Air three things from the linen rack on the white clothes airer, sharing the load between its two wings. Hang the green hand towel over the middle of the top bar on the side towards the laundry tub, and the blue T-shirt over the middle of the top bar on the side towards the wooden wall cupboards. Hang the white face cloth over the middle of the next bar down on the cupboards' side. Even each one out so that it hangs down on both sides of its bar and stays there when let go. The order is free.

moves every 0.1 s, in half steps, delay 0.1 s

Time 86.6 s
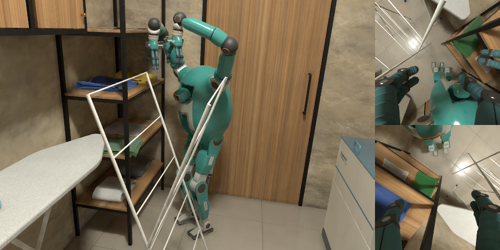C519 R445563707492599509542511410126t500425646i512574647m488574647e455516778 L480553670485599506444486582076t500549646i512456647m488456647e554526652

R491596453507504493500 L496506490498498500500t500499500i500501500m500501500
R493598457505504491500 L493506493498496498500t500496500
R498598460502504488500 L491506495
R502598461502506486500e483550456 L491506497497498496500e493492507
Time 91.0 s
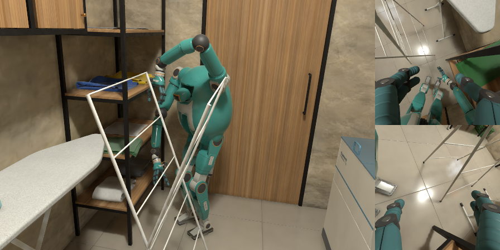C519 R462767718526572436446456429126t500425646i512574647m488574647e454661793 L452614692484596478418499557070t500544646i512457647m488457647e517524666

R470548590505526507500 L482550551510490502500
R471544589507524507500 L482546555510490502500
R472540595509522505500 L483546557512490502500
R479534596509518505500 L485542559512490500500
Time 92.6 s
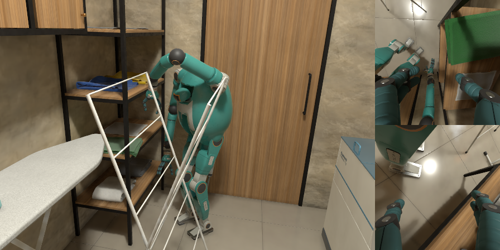C519 R464789802495590457430466437126t500425646i512574647m488574647e476664842 L441642743494598517403490523070t500544646i512457647m488457647e485545683

R515502544508502501500 L496504525510494496500
R508502525 L498502514
hold
R502500498 L500500500
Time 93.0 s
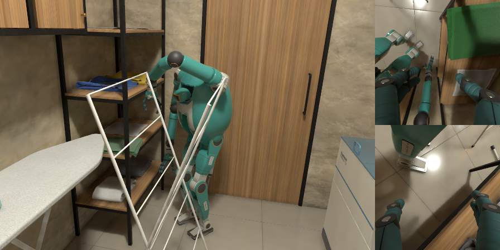C519 R467790810494592461430469436126t500425646i512574647m488574647e479663847 L441643748496598522402491520070t500544646i512457647m488457647e483548684

hold
hold
R507506503 L500508500502500498500
R511516508502500498500e502512498 L500520500e484520488
R514526510e496520499 L500532500502500498500e475532482
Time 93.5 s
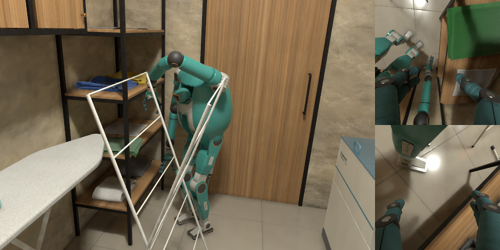C519 R468791810495592461430469436126t500425646i512574647m488574647e480664846 L441644747496597522402492519070t500544646i512457647m488457647e482550683

R511536508502500498500e494532499 L500542500502500498500e468544477
R497540496e493538495 L498538500e473542480
R500548498e496546488 L502548500e471552480
R496552499e497550482 L502550500e475554482
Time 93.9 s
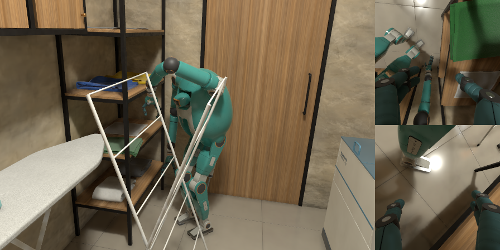C519 R471799812497593463429471436126t500425646i512574647m488574647e479673844 L441654748498597524402493520070t500544646i512457647m488457647e475561678

R495546497e496546490 L500544500e479550485
R498542498e494542503 L500538500e482548487
R495540497e493540509 L500536500e486548488
R495540497e495542507 L500538500e486550488
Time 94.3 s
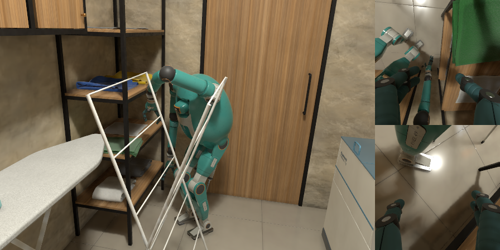C519 R471808812496593462429471436126t500425646i512574647m488574647e478680843 L441663748497597523402493520070t500544646i512457647m488457647e472570676

R493540497e496542503 L500540500e486550490
R496538499e496540503 L500538500e488548490
R497536496e497538505 L500534500e490546489
R495538497500500502500e498540500 L500536500498500502500e491548491
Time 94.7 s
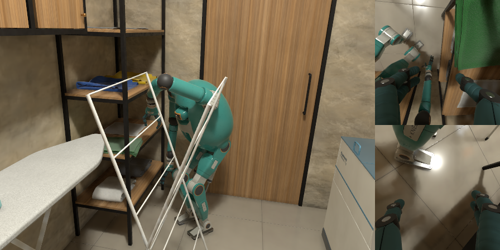C519 R470818811496592462429471436126t500425646i512574647m488574647e477691844 L441672748497597523402493520070t500544646i512457647m488457647e468583672

R498540498e498540498 L500538498e491550491
R498538498e498538500 L500536500e493548491
R498538498e498540498 L500538500e491548493
R496538499e498538498 L500538500e491548493
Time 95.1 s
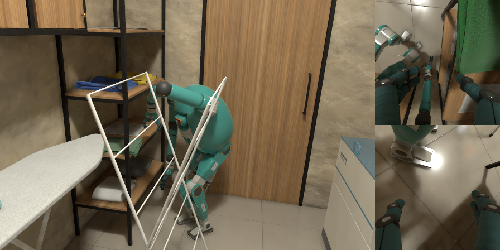C519 R469825811496593462429470436126t500425646i512574647m488574647e476698844 L441679748496597523402492520070t500544646i512457647m488457647e467591671

R498538498498500500500e497540496 L498538500e493548493
R498540500e497540496 L500538500e491550493
R498542500e497542494 L500540500e491552491
R497542496e497542494 L500540500e491554491
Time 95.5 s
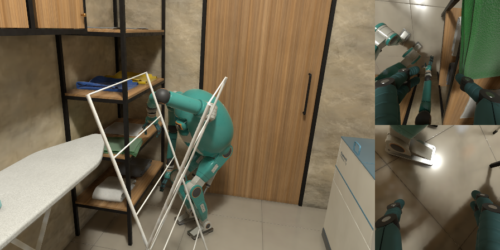C519 R468834811495592462430470436126t500425646i512574647m488574647e476706843 L441687748497597522402492520070t500544646i512457647m488457647e465602669

R497542496500500502500e497542494 L498542498e491556491
R498542498e497542494 L500542498e490558489
R498542498e497540494 L500540500e488560490
R498536498e498538500 L500536500498500502500e490560489
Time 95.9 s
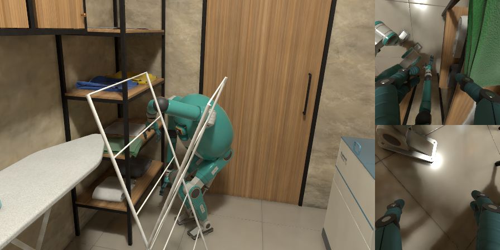C519 R468843810495592462430469436126t500425646i512574647m488574647e475715842 L441696747497597523402492520070t500544646i512457647m488457647e463614667

R498528498e498530510 L500528500e490554489
R498518500e497520509 L500516500e493542491
R498508498e498508502 Le495528493
Re500502498
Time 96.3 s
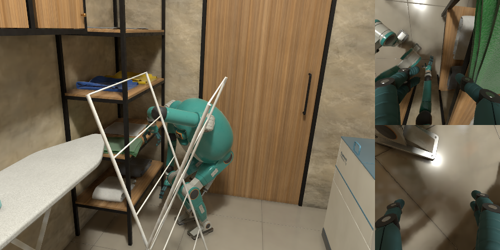C519 R467850810495592462430469436126t500425646i512574647m488574647e474722843 L441702747496597522402491520070t500544646i512457647m488457647e461625665

hold
hold
L487492520503496495500
L474480541505492491500
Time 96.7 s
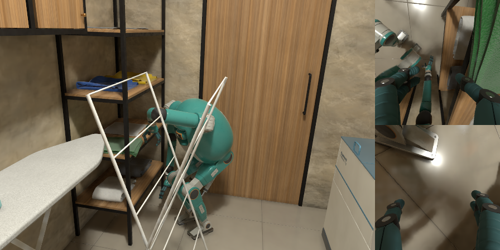C519 R467850810494592462430469436126t500425646i512574647m488574647e474722843 L440702748496597522402491519070t500544646i512457647m488457647e460627666

L462472553508486489500
L454468558514482486500
L448470559518480485500
L444474559518478485500
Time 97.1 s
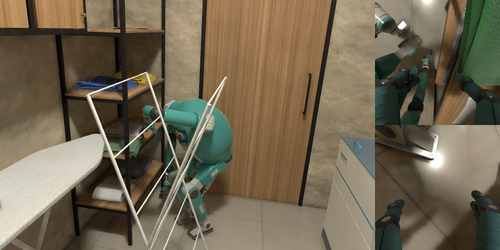C519 R467850810495592462430469436126t500425646i512574647m488574647e474722843 L432696760502595530400500508070t500544646i512457647m488457647e456630675

L442480558518474487500
L442484558521474489500
L442488558521474491500
L443490560519472493500
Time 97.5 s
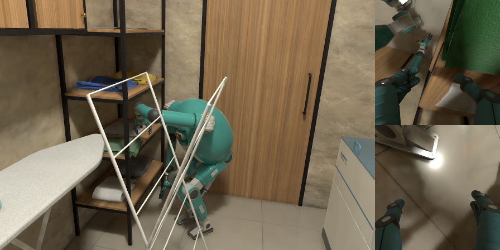C519 R467850810495592462430469436126t500425646i512574647m488574647e474722843 L421692771505591542401509492070t500544646i512457647m488457647e454634682

L441496562520470497500
L441500562518470499500
L441502562516472501500
L441504562517472505500
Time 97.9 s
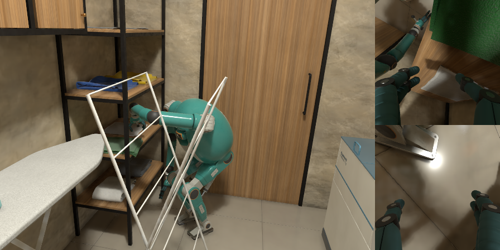C519 R467850810495592462430469436126t500425646i512574647m488574647e474722843 L408690785498584554405516473070t500544646i512457647m488457647e452639692

L441508562517470507500
L443510560516470510500
L446510553514472512500
L451510548514474514500
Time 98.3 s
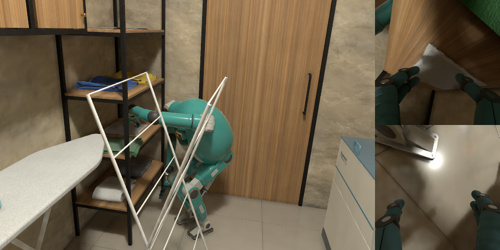C519 R467850810495592462430469436126t500425646i512574647m488574647e474722843 L393692800480576562413516453070t500544646i512457647m488457647e452643706

L458510541512478512500
L465510534510482513500
L470508527508484511500
L477508520505488509500
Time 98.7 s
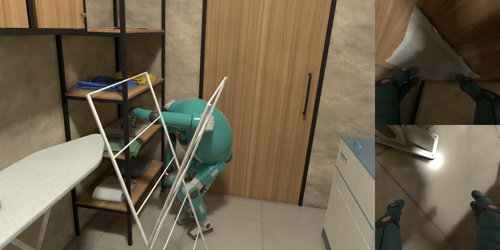C519 R467850810495592462430469436126t500425646i512574647m488574647e474722843 L385693808466569564419513443070t500544646i512457647m488457647e452645713

L487504510
L496502503
hold
hold
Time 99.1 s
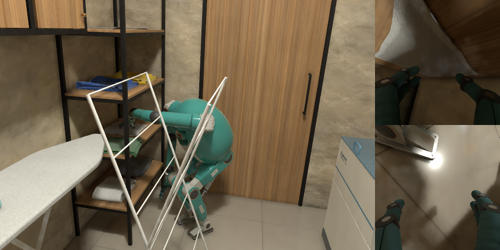C519 R467850810495592462430469436126t500425646i512574647m488574647e474722843 L382694810460565564422511439070t500544646i512457647m488457647e453646716

L499522508
L498544514
L499546516
L498536510500498500500
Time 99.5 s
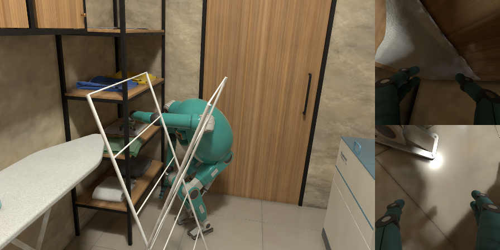C519 R467850810495592462430469436126t500425646i512574647m488574647e474722843 L382700812460566564422512439070t500544646i512457647m488457647e454650719

L499520504
hold
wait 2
L500502500
L500506500
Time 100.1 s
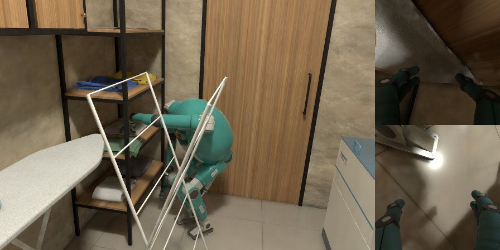C519 R467850810495592462430469436126t500425646i512574647m488574647e474722843 L381704813459566564422512438070t500544646i512457647m488457647e455653722

L500510500
L500512500
L500512502
L500512502
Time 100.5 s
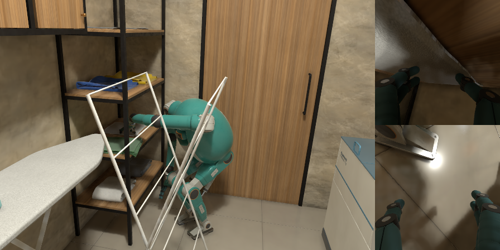C519 R467850810495592462430469436126t500425646i512574647m488574647e474722843 L381706813459565564422511438070t500544646i512457647m488457647e455655722

L500512500
L500500500
Lt500501500
hold
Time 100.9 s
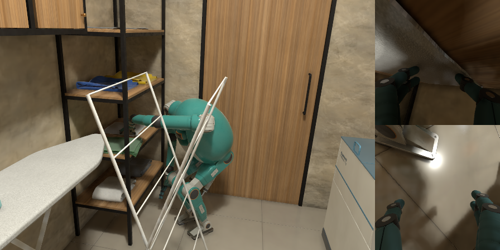C519 R467850810495592462430469436126t500425646i512574647m488574647e474722843 L381706813459565563422511438069t500544646i512457647m488457647e455655722

Lt500501499
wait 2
Lt500498500i500502500m500502500
L500502500t500495501i500505500m500505500
L500504500
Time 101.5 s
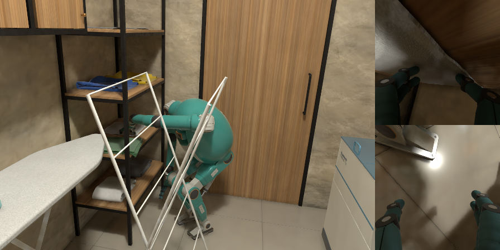C519 R467850810495592462430469436126t500425646i512574647m488574647e474722843 L381706813459566564422511438069t500544645i512458647m488458647e455655722

Lt500495500i500505500m500505500
L502506500t500495500i500505500m500505500
Lt500495500i500505500m500505500
Lt500495500i500505500m500505500
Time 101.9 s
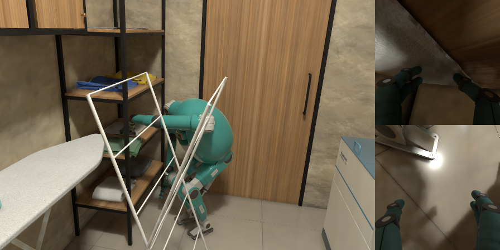C519 R467850810495592462430469436126t500425646i512574647m488574647e474722843 L381706813459565564422511438058t500538646i512462647m488465647e455655722

Lt500495500i500505500m500505500
L500506502t500495500i500505500m500506500
Lt500495500i500506500m500506500
Lt500495500m500506500
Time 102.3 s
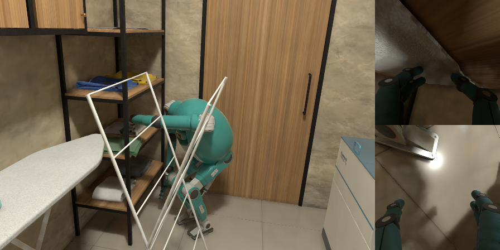C519 R467850810495592462430469436126t500425646i512574647m488574647e474722843 L381706813459565564422511438049t500534646i512465647m488471647e455655722

Lt500495500i500506500m500506500
Lt500495500m500506500
Lt500495500i500506500m500506500
Lt500495500m500506500
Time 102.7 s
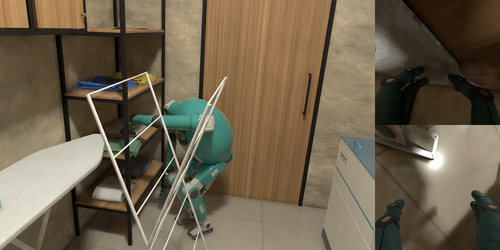C519 R467850810495592462430469436126t500425646i512574647m488574647e474722843 L381706813459565564422512438039t500529646i512467647m488478647e455655722

Lt500494500i500506500m500506500
L500508498t500494500i500507499m500506500
Lt500494500m500506500
L500506498t500494500i500502499m500506500
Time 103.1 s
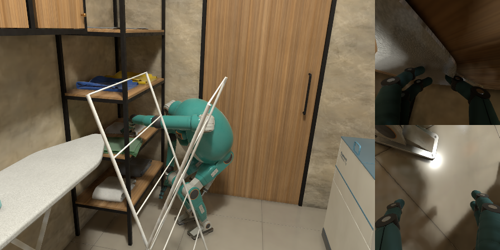C519 R467850810495592462430469436126t500425646i512574647m488574647e474722843 L382707813459565564422512438029t500522646i512468647m488484647e455655722

Lt500494500m500506500
L498506498t500494500m500506500
Lt500494500i500501500m500506500
Lt500494500i500501500m500506500
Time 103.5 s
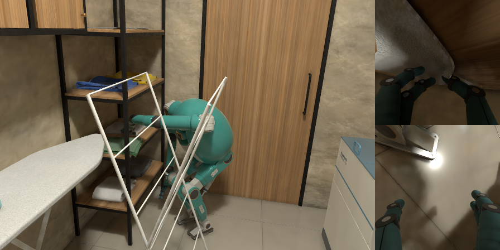C519 R467850810495592462430469436126t500425646i512574647m488574647e474722843 L381707813459565564422512438019t500515646i512467647m488491647e455655722

Lt500494500m500506500
Lt500494499m500507499
L500506500t500494499i500501500
Lt500494500
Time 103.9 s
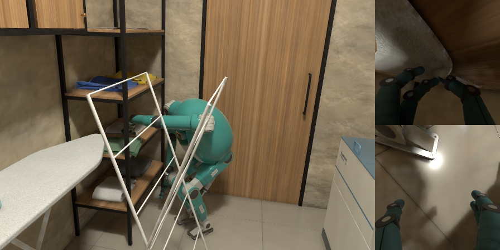C519 R467850810495592462430469436126t500425646i512574647m488574647e474722843 L381707813459565564422512438010t500510646i512467647m488497647e455655722

hold
Lt500495500i500501500
Lt500495498i500503500m500504499
Lt500483490i500514497m500514493
Lt500473482i500524494m500523487
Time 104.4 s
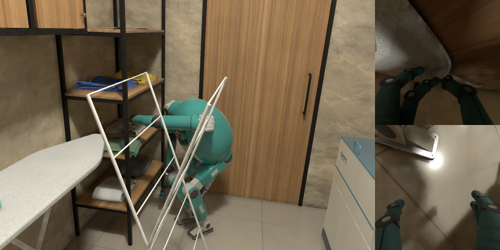C519 R467850810495592462430469436126t500425646i512574647m488574647e474722843 L381707813459565564422512438006t500505646i512467646m488497647e455655722

Lt500470478i500528492m500527483
Lt500476482
Lt500480485
Lt500482487m500517489
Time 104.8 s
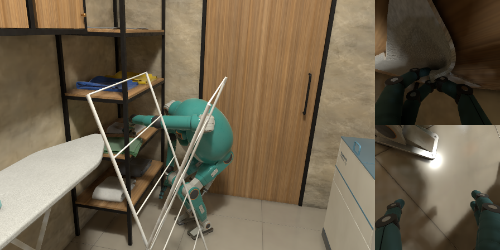C519 R467850810495592462430469436126t500425646i512574647m488574647e474722843 L382707814459565564422512438000t500493639i512479644m488507643e455655722

hold
hold
L494482501500500502500
L494458501
L507440491t500482486
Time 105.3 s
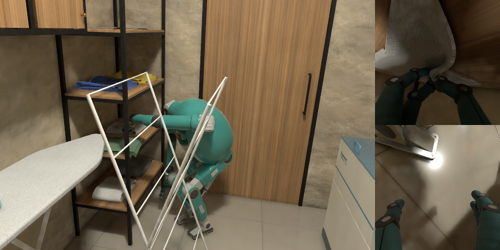C519 R467850810495592462430469436126t500425646i512574647m488574647e474722843 L381703814459565564422512438000t500493639i512479644m488507642e455653722

L525438476495504497500
L542462457491508491500
L556490447488510490500
L556504447488508490500
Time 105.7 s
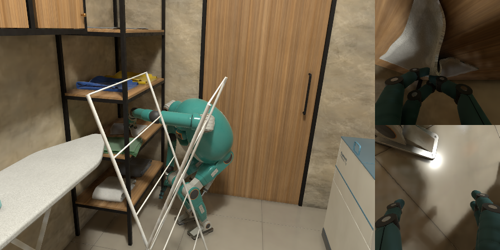C519 R467850810495592462430469436126t500425646i512574647m488574647e474722843 L387694807464569562421512440000t500492639i512479644m488507642e453644713

L550504456488506490500
L539498466491506491500
L530494473495504495500
L518494485497502496500
